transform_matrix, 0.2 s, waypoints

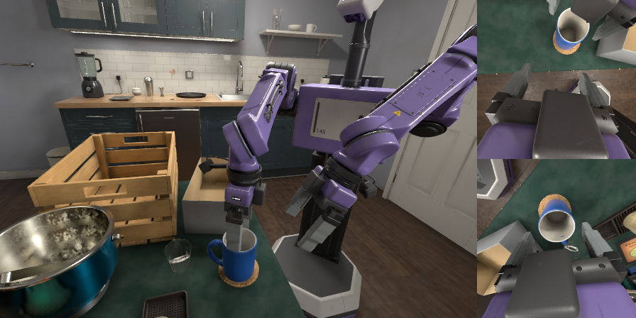R 649 -104 892, 0 -1 -100, 96 28 0, 94. L 604 12 923, 26 -39 -88, -84 -55 0, 94. Camera 986 85 1225, -79 -47 -39, -52 85 3
right matrix: -0.278 0.961 0.004 0.649 0.960 0.278 -0.015 -0.104 -0.015 0.000 -1.000 0.892; gripper: 0.094
left matrix: 0.486 -0.835 0.257 0.604 -0.739 -0.550 -0.389 0.012 0.466 -0.001 -0.885 0.923; gripper: 0.094

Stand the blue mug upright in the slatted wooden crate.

right matrix: -0.277 0.961 0.004 0.650 0.961 0.277 -0.014 -0.103 -0.015 0.000 -1.000 0.886
left matrix: 0.486 -0.835 0.256 0.604 -0.739 -0.550 -0.389 0.011 0.466 -0.001 -0.885 0.923
